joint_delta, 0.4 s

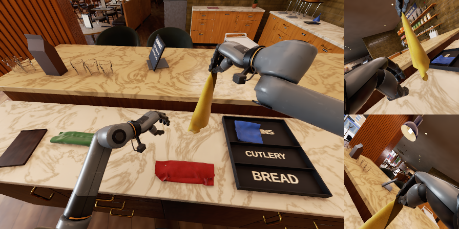R joints 51 77 -41 132 39 -44 58, 588 -90 414, 49 28 -83, 72 40 56, 0, tips 14 41 124, 24 48 124, 6 50 125, -13 48 121. L joints -8 13 -1 121 -131 55 160, 501 81 178, 32 -44 -84, -81 33 -48, 24, tips 17 -27 124, 25 -66 124, 6 -67 125, -14 -67 121. Torso joints 807. Base. Head 6 46. Camera 131 8 644, 69 7 -72, 10 -100 0

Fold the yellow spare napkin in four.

R577556402504469547579501t507531485i498484492m500489495r500500500 L495497500502500495501504t500503500i500497500m500497500r500497500 B500500500
